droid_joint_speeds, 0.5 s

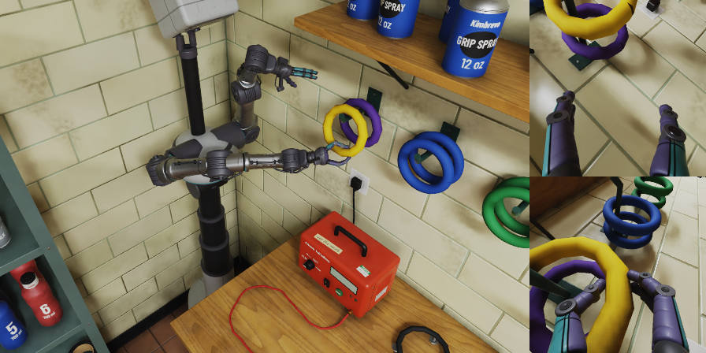R joints 118 -22 63 40 -6 23 113, 482 205 522, 73 62 27, 47 -18 -86, 22, tips 0 -17 95, 8 15 97, -8 17 97. L joints 167 -11 14 30 -56 -109 7, 286 207 685, 37 78 -50, -77 -5 -64, 83, tips 0 50 96, 8 -49 97, -8 -50 97. Torso joints 494. Camera 1077 -638 1297, -57 50 -65, 66 75 0

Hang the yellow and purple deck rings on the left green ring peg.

[0.07, 0.13, 0.01, 0.28, 0.02, 0.14, -0.01, 0.63, 0.000, -0.021, 0.004, 0.000, 0.021, 0.003, 0.000, 0.020, 0.003, 0.00, 0.00, 0.00, 0.00, 0.00, 0.00, 0.00, 0.00, 0.000, 0.000, 0.000, 0.000, 0.000, 0.000, 0.000, 0.000, 0.000, 0.000]
